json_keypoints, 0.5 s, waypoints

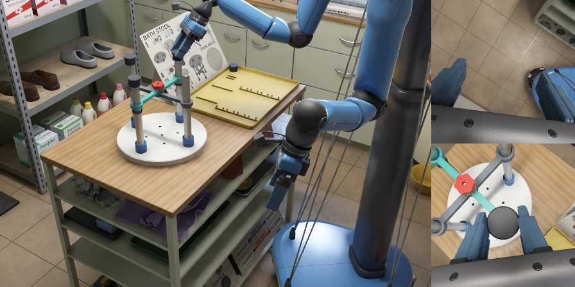R 594 -241 303, 55 14 -82, 25 -97 0, 39. L 376 451 231, 31 4 -95, -24 -96 -12, 94. Base. Camera 595 1431 1047, -6 -83 -56, -100 8 -1
{"right": {"points": [528.3, -258.1, 401.8, 586.9, -212.6, 303.0, 601.9, -270.0, 303.2]}, "left": {"points": [339.5, 446.3, 345.1, 362.2, 396.3, 224.2, 390.1, 506.0, 237.7]}, "base": [0.0, 0.0, 0.000]}

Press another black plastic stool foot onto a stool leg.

{"right": {"points": [530.6, -259.3, 402.5, 584.9, -207.4, 302.1, 603.1, -277.4, 301.9]}, "left": {"points": [342.9, 444.8, 344.8, 365.2, 394.9, 223.8, 393.1, 504.6, 237.4]}, "base": [0.2, 0.0, 0.000]}
